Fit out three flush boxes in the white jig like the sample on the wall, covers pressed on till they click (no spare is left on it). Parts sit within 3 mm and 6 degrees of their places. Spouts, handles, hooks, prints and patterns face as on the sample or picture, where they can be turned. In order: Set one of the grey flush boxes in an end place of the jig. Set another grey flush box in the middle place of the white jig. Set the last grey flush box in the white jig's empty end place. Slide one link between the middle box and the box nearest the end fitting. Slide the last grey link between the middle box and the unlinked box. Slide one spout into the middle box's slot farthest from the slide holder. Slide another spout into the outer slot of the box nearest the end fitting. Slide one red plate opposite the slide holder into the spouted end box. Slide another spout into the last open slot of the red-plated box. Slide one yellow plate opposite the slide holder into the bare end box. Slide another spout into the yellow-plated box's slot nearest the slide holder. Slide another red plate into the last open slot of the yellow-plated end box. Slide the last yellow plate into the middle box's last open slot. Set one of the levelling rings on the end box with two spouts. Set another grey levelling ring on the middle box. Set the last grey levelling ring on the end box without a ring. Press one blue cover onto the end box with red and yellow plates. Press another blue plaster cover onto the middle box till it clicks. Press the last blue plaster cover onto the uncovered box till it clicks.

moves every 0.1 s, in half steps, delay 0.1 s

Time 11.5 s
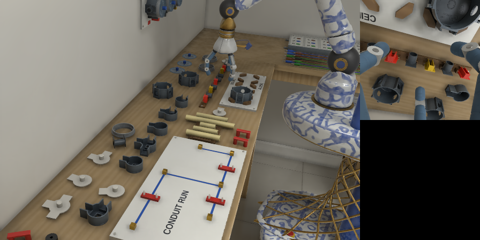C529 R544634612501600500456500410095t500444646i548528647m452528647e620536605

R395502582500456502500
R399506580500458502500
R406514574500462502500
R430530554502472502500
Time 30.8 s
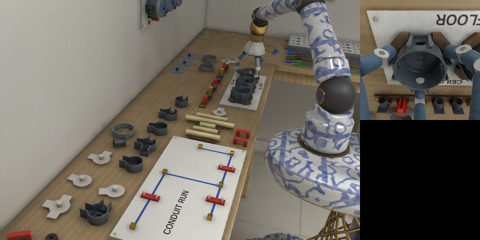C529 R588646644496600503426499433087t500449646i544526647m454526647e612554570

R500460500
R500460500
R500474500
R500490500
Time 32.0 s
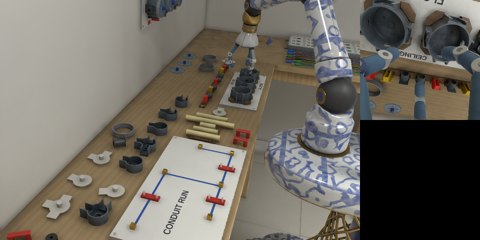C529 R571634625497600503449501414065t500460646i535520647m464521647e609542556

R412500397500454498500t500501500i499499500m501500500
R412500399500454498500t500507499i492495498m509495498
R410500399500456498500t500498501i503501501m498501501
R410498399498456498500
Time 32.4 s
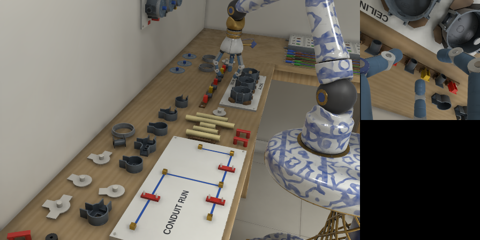C529 R553634603498600503479502402053t500465646i529517645m470517646e604537547

R410498399498454498500
R413500400500454500500
R412500399500456500500i501501500
R412500399500456500500
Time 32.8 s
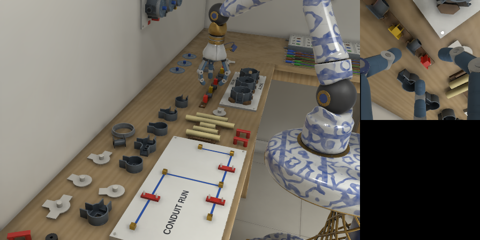C529 R532634578498600502516502401060t500462647i533519647m467519647e598536541

R411500401498456498500
R410500399498454498500
R410500399500454500500
R412500399500456500500
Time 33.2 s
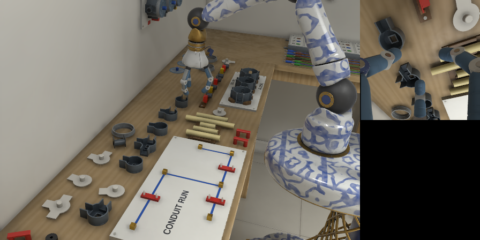C529 R514634557499600501548502412061t500462647i534519647m467519647e589539539

R412500399500456500500
R410500399498456500500
R410500397498454500500
R413500400500454500500
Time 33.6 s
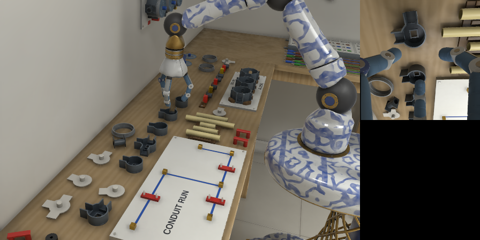C529 R498634538500600500571501429061t500462647i534519647m467519647e576545535

R410500399500454500500
R410500399500456500500
R412500399498456500500
R412502399498456502500
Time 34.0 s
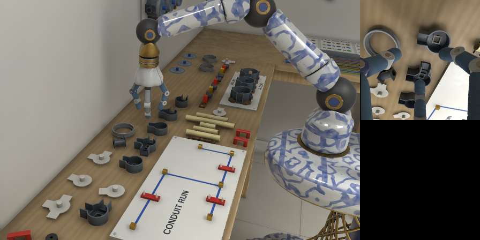C529 R480634516501600500590500456061t500462647i534519647m467519647e559558527

R413510402500456502500
R421520413500462502500
R448538442500476502500
R476550473500488502500
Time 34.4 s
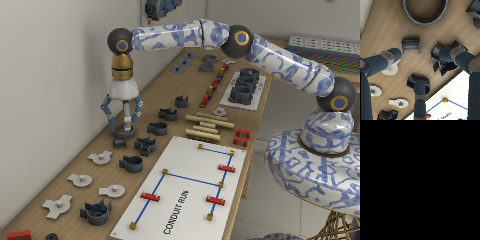C529 R465638498501600500598499481061t500462647i534519647m467519647e545578511

R492536493
hold
R498500500
R498498502498500500500
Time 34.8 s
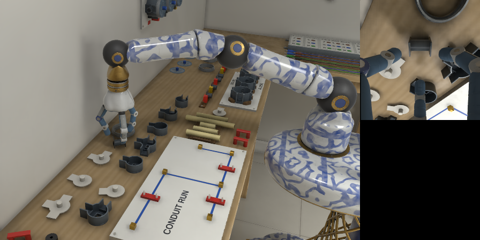C529 R464643497500600500599500483061t500462647i534519647m467519647e544580511

hold
hold
R500526500t500503500i498499500m503498500
R498550498t500509500i493496500m508496500
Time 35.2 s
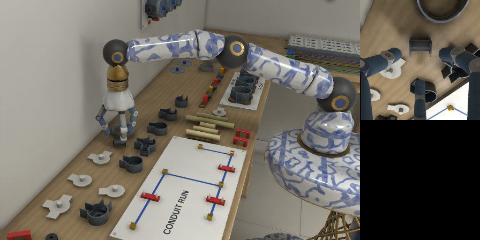C529 R464645497500600499599500483060t500462647i533519647m467519647e544581511

R498542500502500500500t500513500i490494500m511494500
Rt500511500i490494500m510494500
R500500500t500506500i495497500m505497500
Rt500502499i498499499m502499499
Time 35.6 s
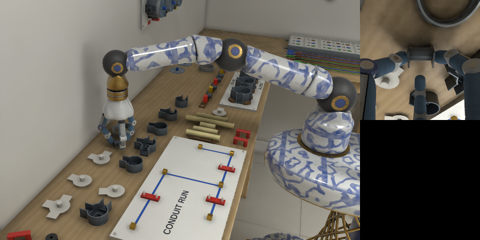C529 R463650497500600500599500483039t500473647i525515647m478513647e543583511

Rt500506497i493495497m505497497
Rt500510496i488491495m510494495
Rt500511496i487490494m511493495
Rt500511496i487489494m509495496
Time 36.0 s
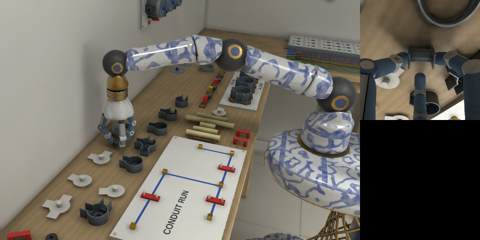C529 R463650497500600500599500483030t500475646i522516646m486508643e543583511

Rt500511496i489488494m505497498
Ri490487494
R500494500i491486495
R500468500
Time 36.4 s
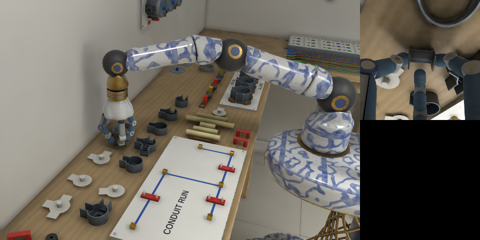C529 R463650497500600500599500483026t500475646i521517646m491505641e543583511

R502438500
R507420505500502500500
R514420515500508500500i491485494
R537440539500522500500
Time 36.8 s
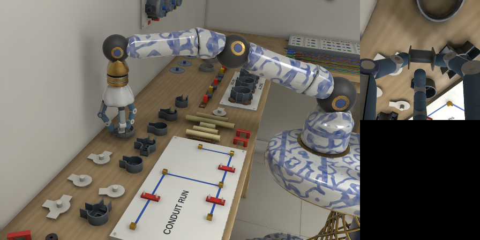C529 R465633499499600500598501479026t500475646i522516646m491505641e545578510

R563464562498536500500
R586482582498548498500
R593494586500552498500
R594500590500554498500i491485495
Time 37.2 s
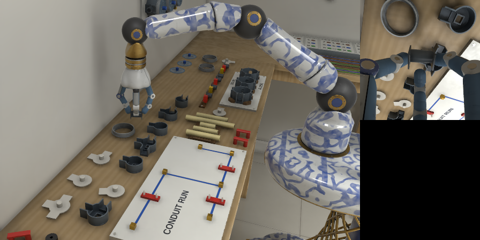C529 R480630514499600500587500452026t500475646i522516646m491505641e560556525

R594500592498554498500e580436548
R594498592497554497500e578444538
R596498592499554496500e575450526
R594500590502554498500
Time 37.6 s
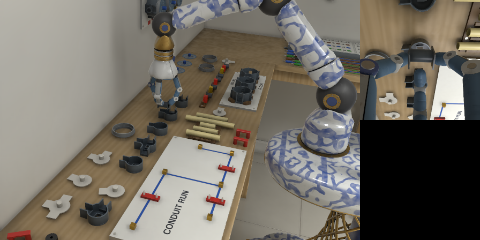C529 R499630533500600499562499422026t500475646i523516646m491505641e577543534

R594500590500554498500
R594498590499554496500
R591498588499552496500i491484494
R594500590502554498500
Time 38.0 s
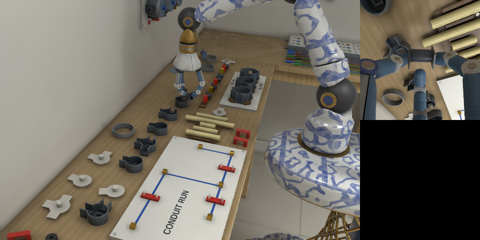C529 R519630552501600498527498404026t500475646i523515646m491505641e591536535

R594500590502554498500
R594498590500554498500
R592498590499552496500
R592500590501552496500
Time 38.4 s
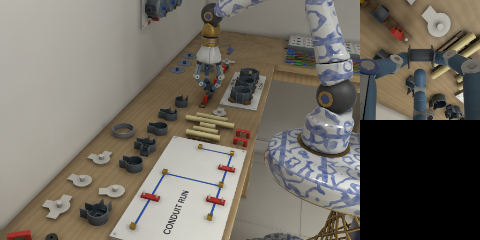C529 R538630572501600498488498401027t500475646i524514646m491505641e600533536

R591500588501554496500
R593500588502554498500
R594500590502552498500
R591504588502552498500
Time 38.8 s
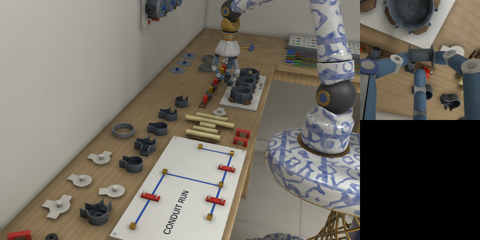C529 R557630591501600498451499413027t500475646i524514647m491505641e606532539

R586510583502550498500
R568520565502538498500
R544530542502524498500
R519526520502512498500
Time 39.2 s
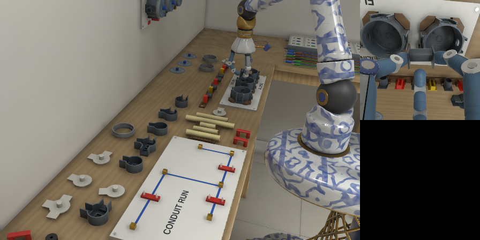C529 R571634605502600497429499430027t500475646i524514647m491505641e608535545

hold
hold
R500498498
hold
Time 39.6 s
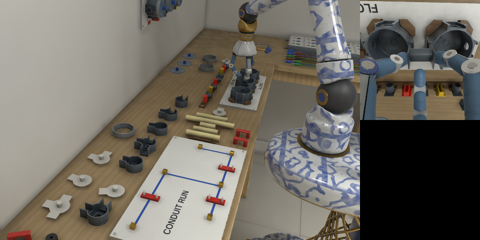C529 R572636606503600498427500431027t500475646i524514647m491505641e608536546

hold
R498504500500502502500
R498510500
R500514500
R500516500
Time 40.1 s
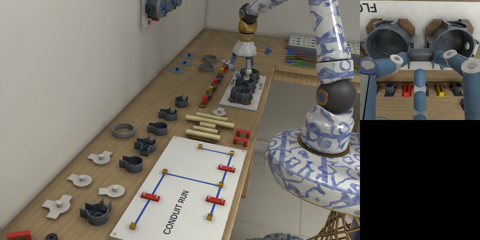C529 R572637606502600498427500432027t500475646i524514647m491505641e607536546

R500518500
R500518500
R500514498
hold
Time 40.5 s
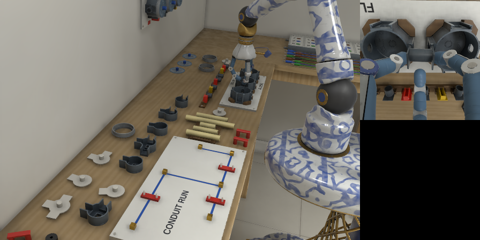C529 R572640606502600498427500432026t500474647i523514645m491505641e607537548

hold
R500508498t500510497i492492497
Rt500503499i498496499
Rt500499500i501500500
Rt500499500i501500500m499501500
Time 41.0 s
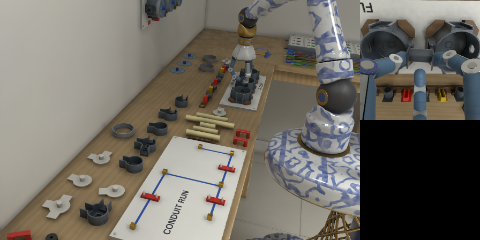C529 R572641606502600498427500432027t500473647i523514646m491505641e607537548

Rt500498500i502501500m498501500
R502500500t500498500i502501500m497502501
R500490500t500495499i505503500m492505502
R500478500m486508504
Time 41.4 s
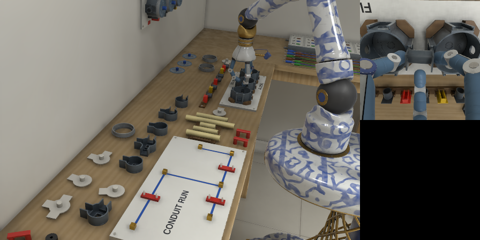C529 R572641606502600498427500432032t500470647i525515646m489507641e607537547

R500472500i503501501m486508505
R500474500t500499500m489506504
R500482500m493504502
hold
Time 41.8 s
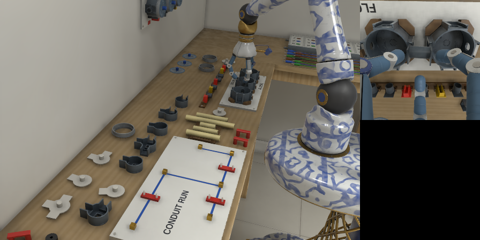C529 R572636606502600498427500432049t500466646i529517646m474515646e608535545

hold
hold
R500498500502500502500t500505500i495497500m505497500
R502498502t500511500i490494500m510494500
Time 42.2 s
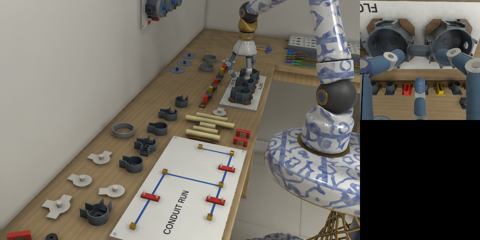C529 R572635606501600499427500432046t500469646i527516647m474515646e608535545

R504498501502500502500t500512500i490494500m510494500
R504498501502500502500t500502499i497498499m502499499
R502498500502500502500t500506497i491495496m509495496
R500498500t500512495i484490492m516491492
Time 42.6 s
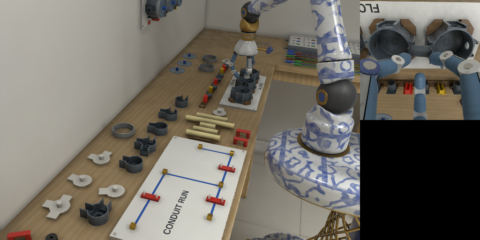C529 R572635606500600500427500432030t500476645i520511646m481511645e609534544

Rt500517494i480488490m520488490
hold
Rt500493504i509506506m490506506
R500502500i511508507
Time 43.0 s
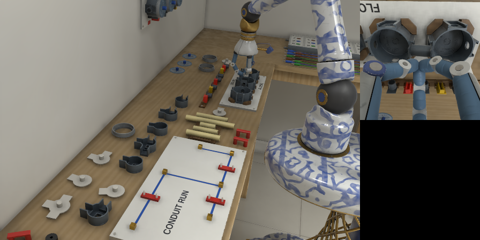C529 R572635606500600500427500432001t500489642i507503640m493503640e609534544

R500514498t500491505
R500526498
R500534498m498501501
R500540498i505503503
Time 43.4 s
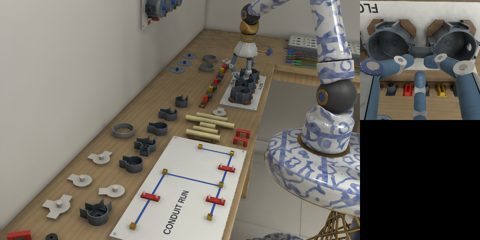C529 R572638606500600501427501432019t500482645i513508644m483510646e608535545

R500544498i506503503
R497544497t500496502i506504503
R500532498t500495503i507504503
hold
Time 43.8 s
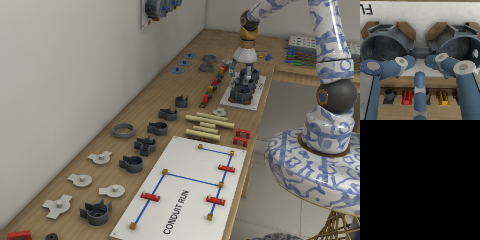C529 R573643606501600502427501432019t500484644i515508645m483510646e607536547

Rt500493504i507505503
R497524497t500491505i508505504
R497522497t500486505i512507503m497502500
R497510497t500482505i515509503m495503500
R497496497t500480505i517510503
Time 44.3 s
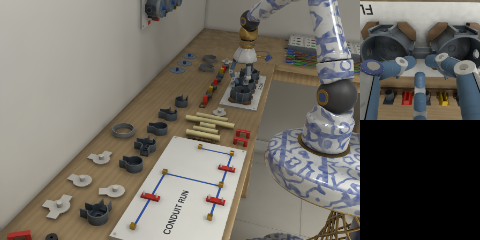C529 R572643606501600501427501432023t500482644i517508645m481511646e607536547

R500486500t500480505i516512504
R502482500t500488503i513511503
R502484500t500504499i503503501
R500492500t500509498i494496499
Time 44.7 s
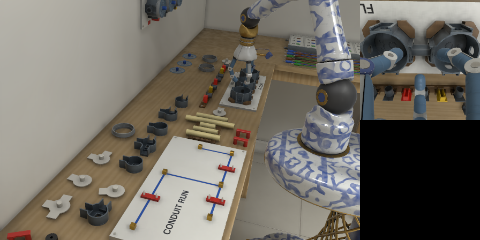C529 R572639606500600500427501432050t500464649i532519648m478513646e608535545

Rt500509497i491494498
hold
R500496500t500502499
R500478500t500501500
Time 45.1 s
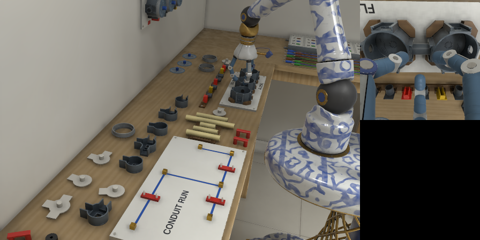C529 R572638606500600500427500432037t500473646i523514647m478513646e608535545

R500458500
R500450500
R500456500
R500476500
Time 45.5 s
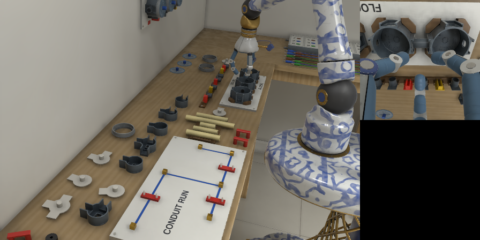C529 R572629606500600500427500432036t500474646i523514647m478513646e610533542

R500490500
hold
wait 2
B500504500
B500510500
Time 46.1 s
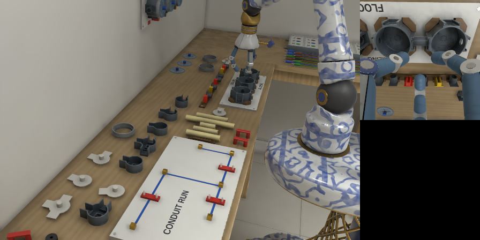C529 R572629605500600500427500432036t500474646i523514647m478513646e610533541

B500518500
B500526500
B499533500
B499539500
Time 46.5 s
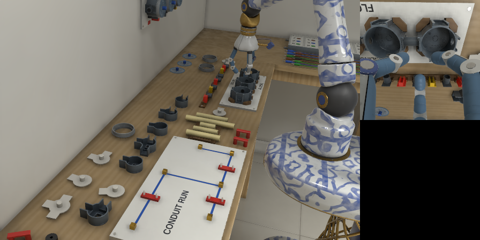C529 R569629596500600500427500432036t500474646i523514647m478513646e607533531

B499544500
B500549499
B499553499
B499556500
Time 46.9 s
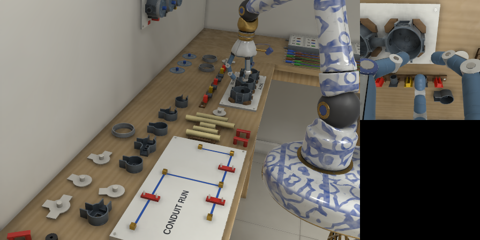C529 R564629576500600500427500432036t500474646i523514647m478513646e601533512

B499558500
B500559500
B499559500
B499557500
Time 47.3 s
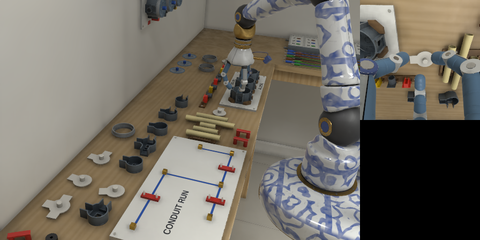C529 R557629553500600500427500432036t500474646i523514647m478513646e594533488

B499555499
B500551499
B499547500
B499542500
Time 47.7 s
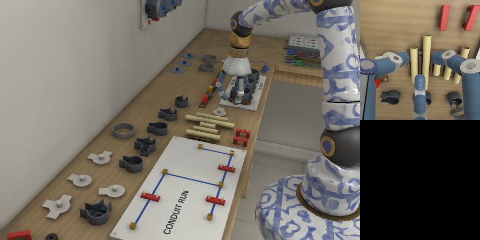C529 R552629534500600500427500432036t500474646i523514647m478513646e588533467

B499536500
B500529500
B500523500
B500516500
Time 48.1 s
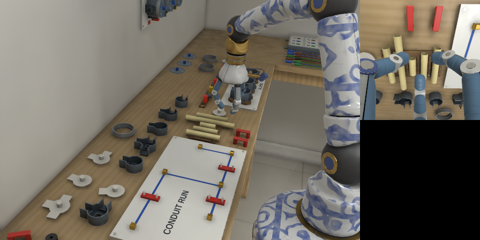C529 R547629519500600500427500432036t500474646i523514647m478513646e585533455

hold
hold
hold
R500500500
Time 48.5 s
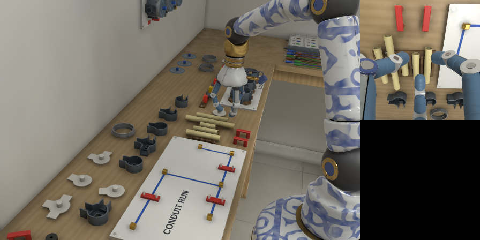C529 R547629518500600500427500432036t500474646i523514647m478513646e584533453

hold
hold
R476500475500502500500t500499500i501500500m498501500
R451502445500506500500t500493500i506503500m493504500
